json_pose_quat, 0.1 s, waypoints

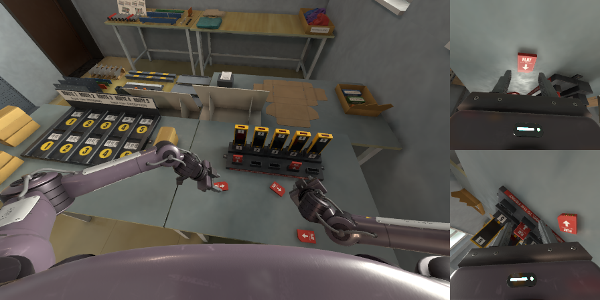R 403 -320 939, 66 -31 -68, -28 74 -61, 58. L 421 30 901, 7 -50 -86, 99 14 0, 58. Base. Head 0 54. Camera 128 -1 1551, 58 0 -81, 0 -100 0
{"right": {"position": [0.403, -0.320, 0.939], "rotation": [0.301, -0.247, 0.883, -0.261], "gripper": 0.058}, "left": {"position": [0.421, 0.030, 0.901], "rotation": [0.196, 0.634, 0.728, -0.171], "gripper": 0.058}, "base": [0.000, 0.000, 0.000], "head": [0.000, 0.943]}

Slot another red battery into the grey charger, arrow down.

{"right": {"position": [0.405, -0.310, 0.939], "rotation": [0.203, -0.401, 0.845, -0.291]}, "left": {"position": [0.422, 0.029, 0.902], "rotation": [0.195, 0.638, 0.725, -0.172]}, "head": [-0.012, 0.945]}
